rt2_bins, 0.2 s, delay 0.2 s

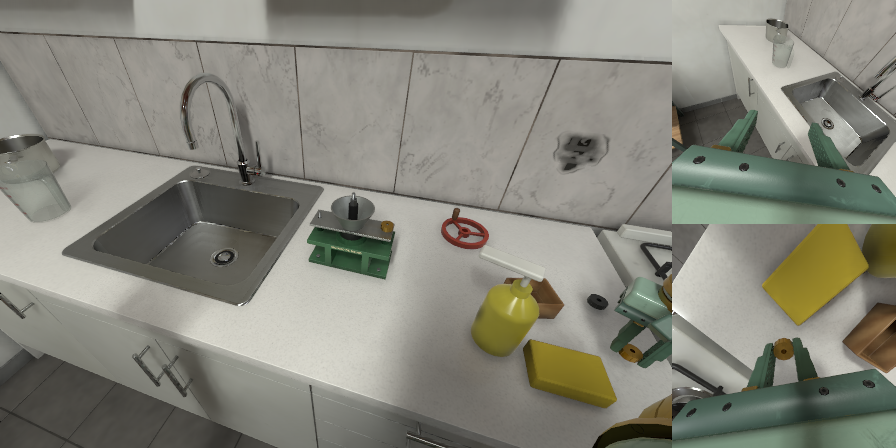R 136 -579 943, 1 -1 -100, 96 27 1, 25. L 545 286 1171, 86 7 -50, 9 -100 1, 72. Base. Head -28 38. Camera 138 -41 1399, 70 -36 -62, -46 -89 0

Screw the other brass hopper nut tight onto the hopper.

0 140 149 154 127 128 123 220 128 128 128 128 128 128 89 128 128 128 128 128
